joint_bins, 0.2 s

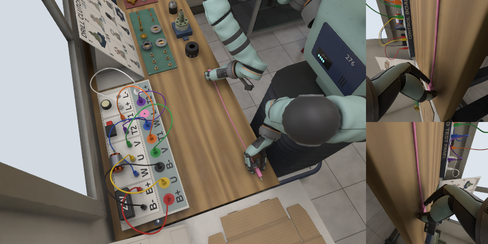R joints 107 40 -125 136 98 -132 162, 382 -242 10, -3 -71 -71, 100 -4 0, 10, tips 12 23 105, 13 56 105, 5 36 62. L joints 120 19 -128 128 105 -113 160, 379 170 10, -1 71 -70, -100 -2 0, 10, tips 12 -23 104, 12 -56 106, 5 -36 62. Torso joints 181. Base. Camera 649 290 746, -11 -44 -89, -95 30 -3

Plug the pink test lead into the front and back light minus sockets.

128 128 128 128 128 128 128 8 128 133 128 129 123 128 128 128 128 128 128 128 128 128 128 128 13 128 125 128 129 133 128 128 128 128 128 128 128 128
